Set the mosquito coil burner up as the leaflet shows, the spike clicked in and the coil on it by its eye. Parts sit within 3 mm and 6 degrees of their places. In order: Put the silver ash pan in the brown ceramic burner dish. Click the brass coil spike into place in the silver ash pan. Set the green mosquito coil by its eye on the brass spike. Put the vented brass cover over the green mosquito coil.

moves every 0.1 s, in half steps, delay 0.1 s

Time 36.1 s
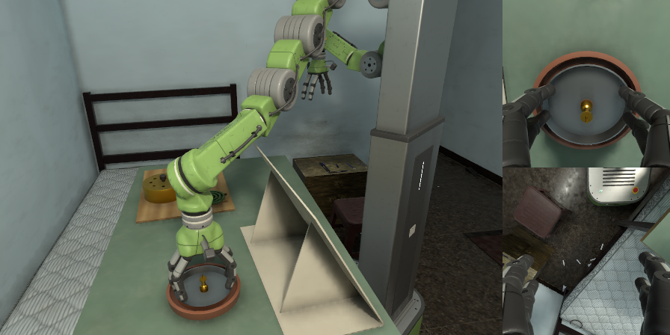C522 R570580644500600500429500430126t518426647i518574647m482574647r482426647e613542586 L469628401501600499406500467080t518549648i518453648m482444647r482558647e510539460

R500498500 Lt501511498i500488498m500501500r500498500
R496498506 L504504494t500499499i500497498m500508500r500493499
R491498514 L504502499t500478502i500499500m500512500r500490499
R486500525e487490520 L503492501t500483501m500511500r500490499
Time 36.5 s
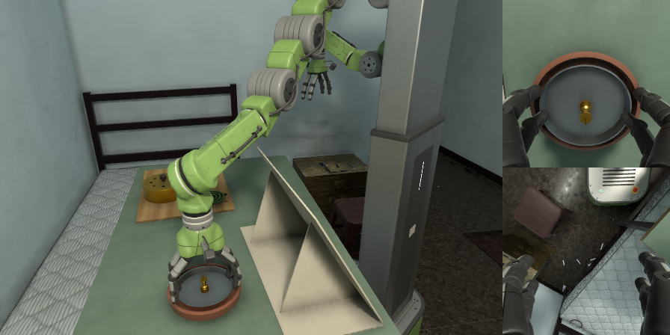C522 R570580645500600500429500430126t518426647i518574647m482574647r482426647e613542587 L469629400500600499405500468106t519561646i518440646m482445647r482554647e510539460

R485502532e483484522 L504490505t500493500i500512501m500508500r500492500e504508505
R483500533e484488524 L503486503t500495500i500517501m500507500r500493501
R484500530e484492524 L503482503t500494500i500517500m500507500r500494500e501504502
R487498527 L501474502t500493500i500511500m500506500r500494500e506510509
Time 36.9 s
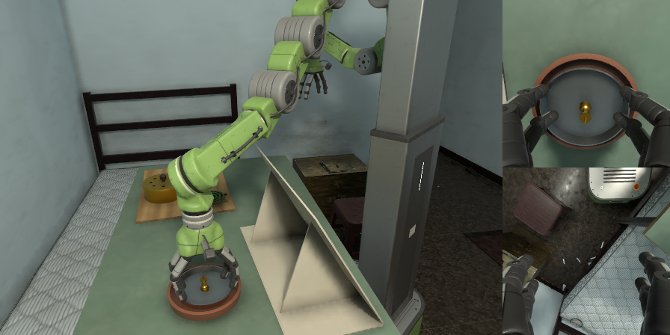C522 R566580650501600499429500430126t518426647i518574647m482574647r482426647e609540592 L469627400500600499405500468083t519549647i518450647m482456647r482544647e511540461

R490500519 L501474504t500493500i500507500m500506500r500494500
L503484503t500494500i500506500m500506500r500494500
Lt499499500i500497499m500494500r500505500
hold
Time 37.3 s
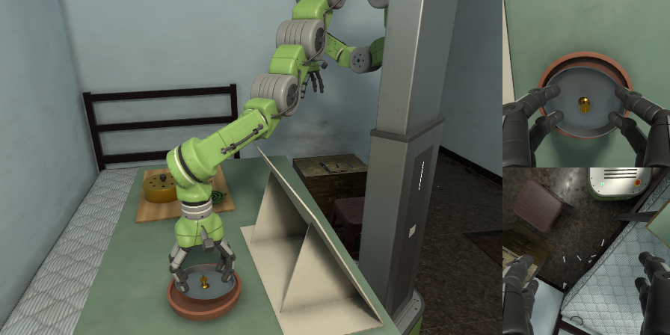C522 R563580655501600500429500430126t518426647i518574647m482574647r482426647e606539595 L469623400500600498405499468067t519542647i518460647m482463647r482538647e512542463

hold
L502498499t500502500
R501500502 Li500499500
R501502504
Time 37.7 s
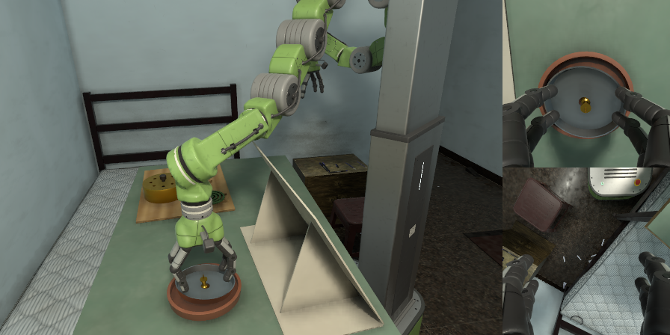C522 R563580654500600500429500430126t518426647i518574647m482574647r482426647e607539595 L469623400500600499405500468071t518543647i518457646m482457647r482543647e512542463

hold
hold
L503498503
L505500507
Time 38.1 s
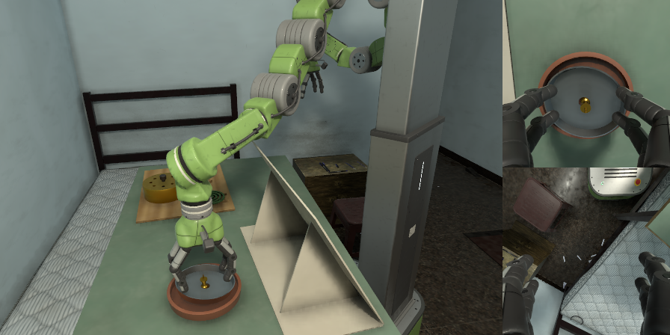C522 R563580655500600500429500430126t518426647i518574647m482574647r482426647e606539596 L469623400500600499405500468072t518544647i518456646m482456647r482543647e512542463

L505502513
L505504513
L505510513
L502510506
